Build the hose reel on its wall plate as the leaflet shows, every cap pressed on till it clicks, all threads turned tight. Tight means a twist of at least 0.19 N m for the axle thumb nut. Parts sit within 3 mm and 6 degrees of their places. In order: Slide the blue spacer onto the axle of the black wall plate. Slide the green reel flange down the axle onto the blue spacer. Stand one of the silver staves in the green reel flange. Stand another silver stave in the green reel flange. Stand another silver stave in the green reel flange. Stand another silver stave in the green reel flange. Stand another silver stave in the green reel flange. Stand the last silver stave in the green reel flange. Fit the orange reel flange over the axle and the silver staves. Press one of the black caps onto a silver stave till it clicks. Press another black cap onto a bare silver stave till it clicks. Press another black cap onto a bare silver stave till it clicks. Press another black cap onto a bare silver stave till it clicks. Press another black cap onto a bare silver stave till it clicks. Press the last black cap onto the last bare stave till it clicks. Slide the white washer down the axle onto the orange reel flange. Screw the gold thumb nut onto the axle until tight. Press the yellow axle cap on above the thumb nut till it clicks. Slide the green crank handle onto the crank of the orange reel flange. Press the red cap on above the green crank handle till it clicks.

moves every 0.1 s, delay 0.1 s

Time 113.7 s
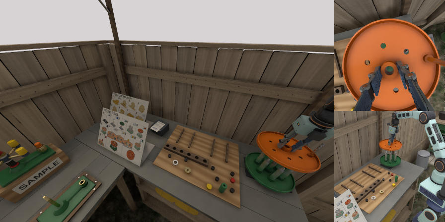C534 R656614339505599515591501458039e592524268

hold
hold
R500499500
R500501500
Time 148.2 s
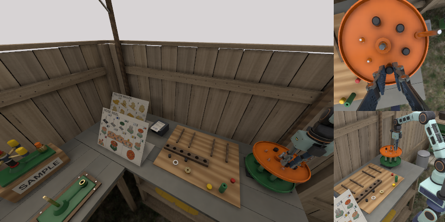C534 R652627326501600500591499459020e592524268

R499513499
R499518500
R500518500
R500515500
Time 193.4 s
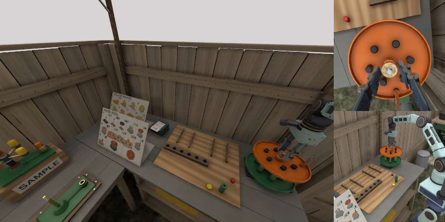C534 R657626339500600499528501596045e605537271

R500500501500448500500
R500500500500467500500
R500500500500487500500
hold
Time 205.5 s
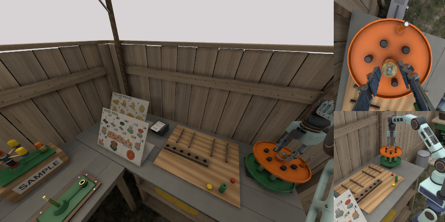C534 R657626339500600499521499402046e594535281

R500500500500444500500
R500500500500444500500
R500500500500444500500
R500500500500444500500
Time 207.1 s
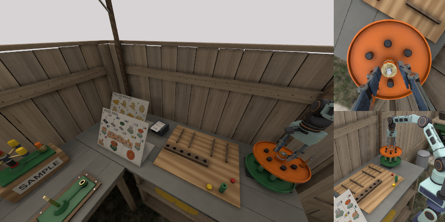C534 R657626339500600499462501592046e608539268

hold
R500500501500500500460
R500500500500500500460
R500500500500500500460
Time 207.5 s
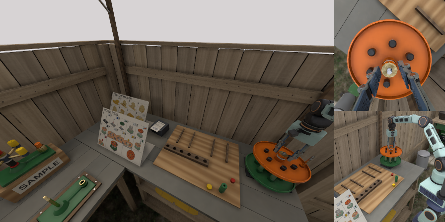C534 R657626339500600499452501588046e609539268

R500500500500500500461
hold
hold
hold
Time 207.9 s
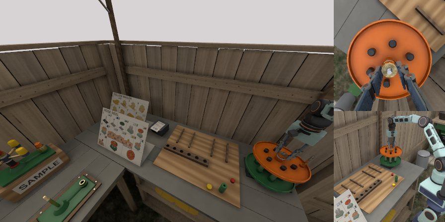C534 R657626339500600499452501588036e609539268

hold
R500500500500523500500
R500500500501547500500
R500500500500555500500
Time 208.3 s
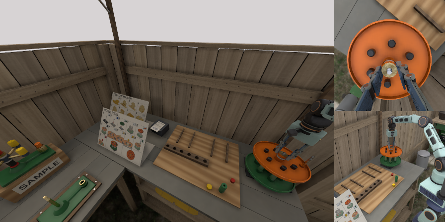C534 R657626339500600499464501593036e608539268

R500500500500555500500
R500500500500556500500
R500500500500556500500
R500500500500556500500
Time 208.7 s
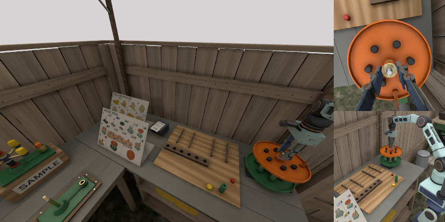C534 R657626339500600499544501590034e605537271

R500500500500557500500
R500500500500556500500
R500500500500555500500
R500500500500556500500
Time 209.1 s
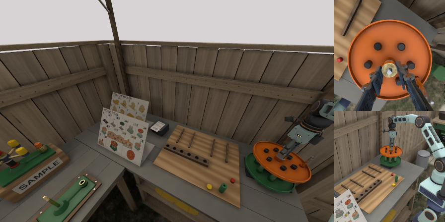C534 R657627339500600499596500527034e601536274

R500500500500556500500
R500500500500556500500
R500500500500556500500
R499500500500556500500
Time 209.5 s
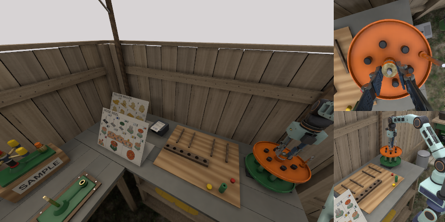C534 R658627339500600499585499447034e598536278

R499500500500556500500
R499500500501556500500
R499500500501555500500
R499500501501556500500
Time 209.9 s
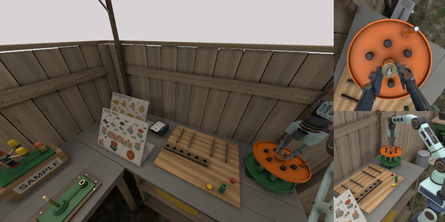C534 R657627339500600499518499402034e594536281

R499500501501556500500
R499501501501556500500
R499501501501553500500
R499500501501540500500
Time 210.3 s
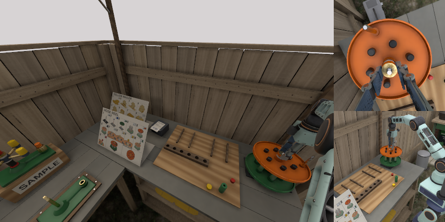C534 R657627339500600499439499421034e591537285

R499500501501526500500
R499500501501520500500
R499500501500519500500
R500500501500518500500
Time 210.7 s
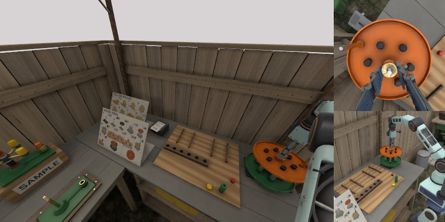C534 R657627339500600499410500457034e589537286

R500500501500520500500
R500501501500534500500
R500501501500544500511
R500501501500531500500
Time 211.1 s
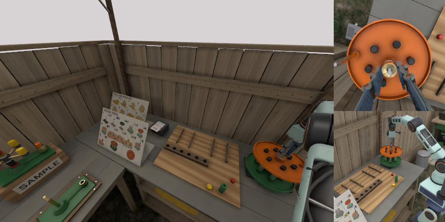C534 R658627339500600499400500493034e588538288

R500501501500512500500
R500500500500502500500
R500499500500496500500
R500500500500476500500
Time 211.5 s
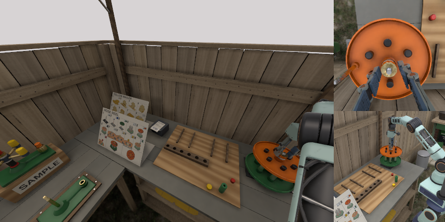C534 R657627339500600499402500521046e587539289

R500500499500456500500
R500500499500446500500
R500500500500444500500
R501500500500444500500
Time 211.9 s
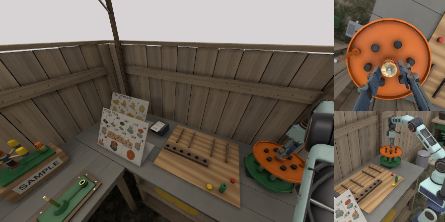C534 R657627339500600499405500468046e589537287

R501499500501443500500
R500499500501444500500
R499500500500444500500
R499501500500445500500
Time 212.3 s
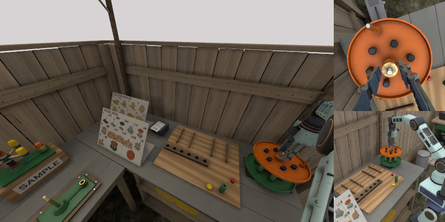C534 R658627339500600500461500408046e592536283

R500500500500444500500
R501500499500444500500
R500500500500444500500
R500500500500444500500
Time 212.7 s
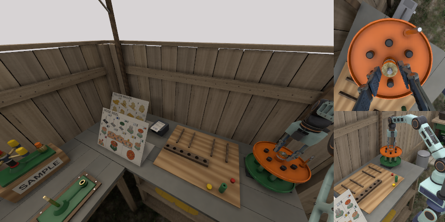C534 R657627339500600499542499409046e596536280

R500500500500444500500
R500500500500444500500
R500500500500444500500
R500500500500444500500
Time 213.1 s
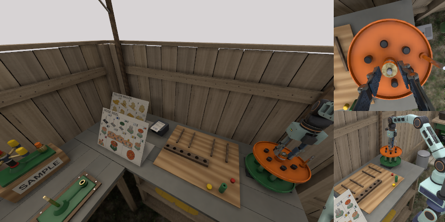C534 R657627339500600499596500470046e599536277

R500500500500444500500
R500500500500444500500
R500500500500444500500
R500500500500444500500
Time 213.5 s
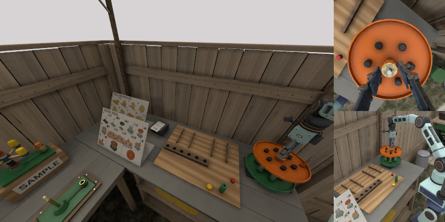C534 R657627339499600499586501551046e602537274

R500500500500444500500
R500500500500444500500
R500500500500444500500
R500500500500444500500
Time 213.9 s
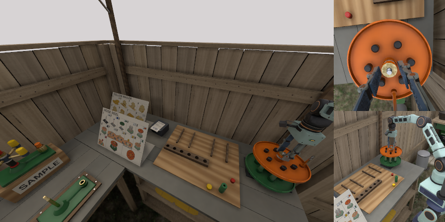C534 R657627339500600499520501598046e606538271

R500500500500448500500
R500500500500467500500
hold
hold
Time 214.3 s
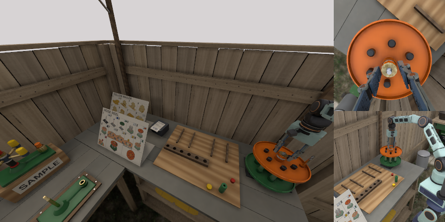C534 R657627339500600499452501588046e608539268

R500500500500500500460
R500500500500500500460
R500500500500500500460
R500500500500501500490
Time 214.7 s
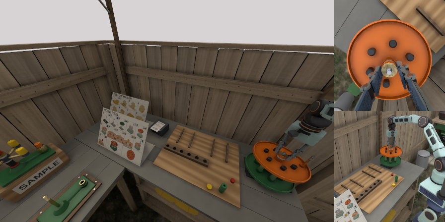C534 R657627339500600499451501587037e609539268

R500500500500501500490
R500500500500500500490
hold
hold
hold
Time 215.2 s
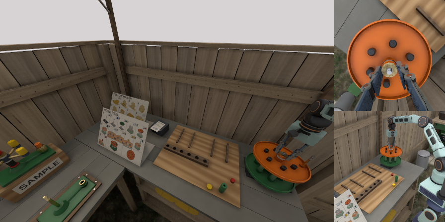C534 R657627339500600499451501587036e609539268

hold
R500500500501521500500
R500500500501541500500
R500500500500549500500
R500500500500550500500
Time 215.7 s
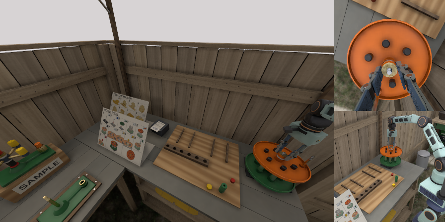C534 R657627339500600499488501599036e607538269

R500500500500550500500
R500500500500550500500
R500500500500550500500
R500500500500550500500
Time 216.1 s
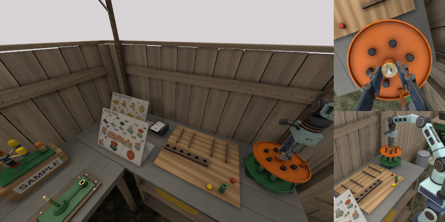C534 R657627339499600499558501581036e604537272

R500500500500550500500
R500500500500550500500
R500500500500550500500
R500500500500550500500
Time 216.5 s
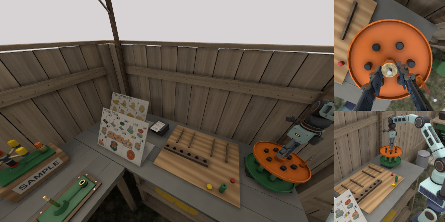C534 R657627339499600499598501520036e601536275

R500500500500550500500
R500500500500550500500
R500500500500550500500
R500501500500549500500
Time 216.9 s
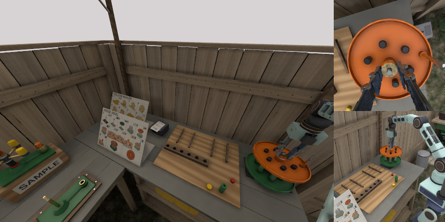C534 R658627339500600499585500448036e598536277

R500501501500542500500
R500501501500536500500
R500501501500533500500
R500501501500533500500
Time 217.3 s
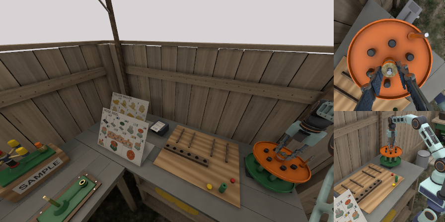C534 R658627339500600499540499408036e595536280

R500501501500532500500
R500501501500533500500
R500501501500533500500
R500501501500532500500
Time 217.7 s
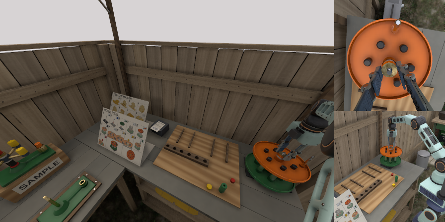C534 R658627339500600499492499400036e593536282

R500501501501532500500
R500501501501533500500
R500501501500533500500
R500501501500533500500
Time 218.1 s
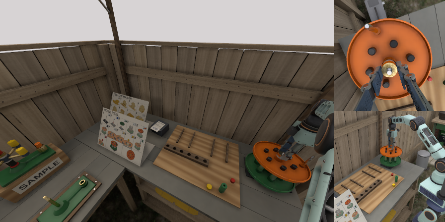C534 R658627339500600499446499416036e591536284

R500501501500532500500
R500501501500532500500
R500501501500533500500
R500501501500533500500
